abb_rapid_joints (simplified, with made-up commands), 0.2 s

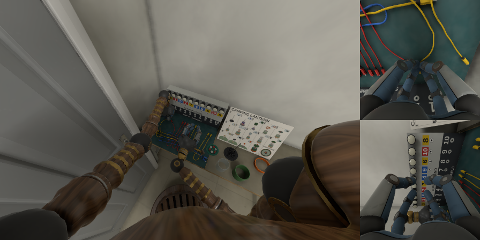R joints -21 -21 -16 111 -96 -71 -45, 527 -200 217, 81 -59 0, 42 57 -71, 36, tips 0 -28 179, 28 0 179, 0 28 178, -27 0 179. L joints -18 42 -6 47 4 -87 -64, 783 -26 47, 2 -2 -100, -6 100 -2, 0, tips 0 10 179, 12 0 179, 3 -10 178, -13 2 178. Torso joints 511. Base. Head -10 54. Camera 107 -14 945, 57 -11 -81, -18 -98 0
T_ROB_R: MoveAbsJ [-20.5,-20.9,-15.7,110.5,-95.7,-71.5,-45.2], v10, fine, tool0;
T_ROB_R: g_MoveTo 36.0;
T_ROB_R: Set_thumb [0.0,-27.7,178.8];
T_ROB_R: Set_index [28.3,-0.2,179.2];
T_ROB_R: Set_middle [-0.5,27.8,178.5];
T_ROB_R: Set_ring [-27.4,-0.1,179.1];
T_ROB_L: MoveAbsJ [-18.1,41.8,-5.9,47.0,4.4,-86.8,-64.1], v10, fine, tool0;
T_ROB_L: g_MoveTo 0.0;
T_ROB_L: Set_thumb [0.0,9.6,179.2];
T_ROB_L: Set_index [12.4,0.4,179.4];
T_ROB_L: Set_middle [3.0,-10.0,178.5];
T_ROB_L: Set_ring [-12.5,2.2,178.0];
Set_torso [511.1];
Set_base [0.0,0.0,0.0];
Set_head [-10.5,54.3];

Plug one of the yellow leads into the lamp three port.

T_ROB_R: g_MoveTo 35.9;
T_ROB_R: Set_index [28.8,-0.6,179.2];
T_ROB_R: Set_middle [-0.8,28.1,178.5];
T_ROB_R: Set_ring [-27.2,-0.2,178.8];
T_ROB_L: MoveAbsJ [-17.9,45.7,-6.0,38.8,4.2,-83.7,-64.7], v200, fine, tool0;
T_ROB_L: Set_thumb [0.0,-4.4,170.7];
T_ROB_L: Set_index [-8.6,0.4,166.4];
T_ROB_L: Set_middle [0.0,9.0,166.5];
T_ROB_L: Set_ring [4.4,0.2,167.0];
Set_head [-10.4,54.2];
